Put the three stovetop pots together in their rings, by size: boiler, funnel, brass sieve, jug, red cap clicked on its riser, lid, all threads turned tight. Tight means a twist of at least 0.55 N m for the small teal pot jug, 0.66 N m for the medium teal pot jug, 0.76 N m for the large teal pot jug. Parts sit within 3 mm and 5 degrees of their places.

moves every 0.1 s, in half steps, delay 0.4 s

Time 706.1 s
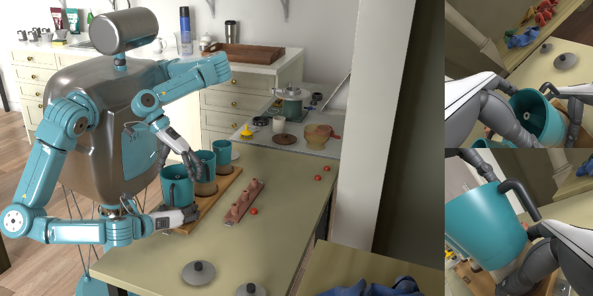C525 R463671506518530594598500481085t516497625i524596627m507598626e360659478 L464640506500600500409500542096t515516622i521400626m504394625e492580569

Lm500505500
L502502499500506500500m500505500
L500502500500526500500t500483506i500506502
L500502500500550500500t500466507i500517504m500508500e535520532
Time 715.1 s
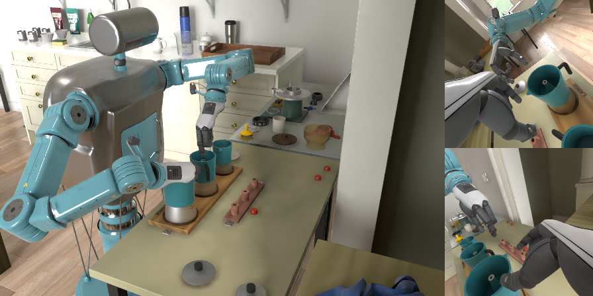C525 R471630491494558581600500508034t515513624i515579625m506544574e382635446 L487627521500600500523500597029t515485625i515425625m506456574e514586611

R593496547473476489500t500507499i500492499m500500499 L591512552502474499500t499502500i499493501m500500501e494506554
R591500548473478489500t500502500i500499500m501500500 L591512552502474499500e493504550
R583508545473478489500t500506499i500495499 L593510551500472500500t500503501e492508548
R573518538473476486500t500499500i500503500m500500501 L593512551499472498500e492508539
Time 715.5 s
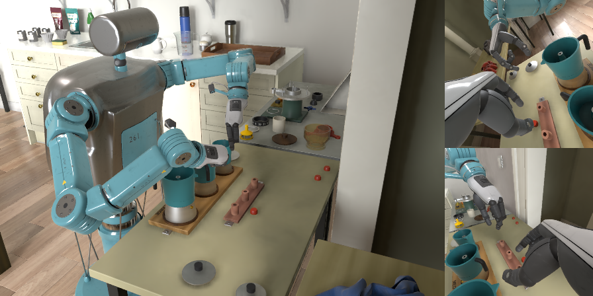C525 R490629500482574565596501526026t515518624i516574625m506544574e412632448 L507629532500600500502500600018t516477624i516433625m506456573e515589626

R562532533475476485500 L591512552499472498500e492506535
R551544529474478483500 L591512552502472499500
R538558524474478483500 L591512552502474499500
R527570516476476482500 L591510552500474500500
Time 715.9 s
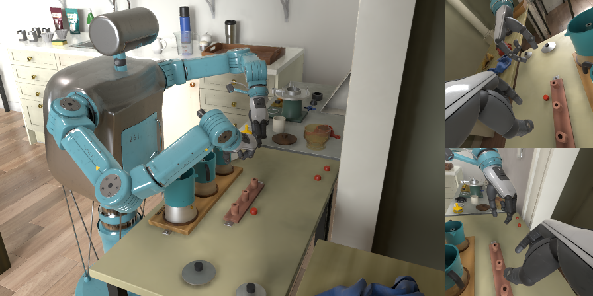C525 R508630509478587544590500543020t515522624i516570625m507544574e435625458 L527632544499600500482500598022t515479624i515428625m506456574e514590637

R514584511478476482500 L591510552500472500500
R506592508478476482500 L593512551499472498500
R500594504480476481500 L593512551501472497500e500500500
R497590504482478480500 L591512552502472499500e501498493
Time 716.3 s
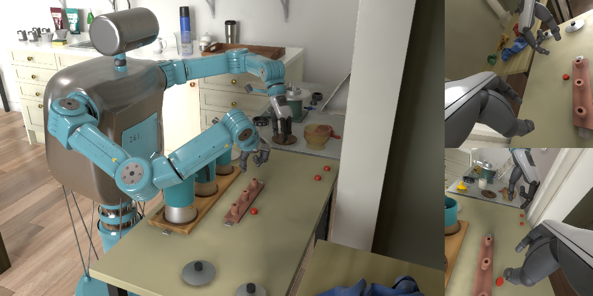C525 R519641514483596524581500558022t515521624i516573625m506544574e445622467 L546635555500600501463499593022t515479625i515428625m506456574e512592643

R496572502486484484500 L590512550499472498500e505502487
R498548501490490489500 L587520550499472498500
R500526500 L586534550502470499500
R500508500499498498500 L579550545502466499500
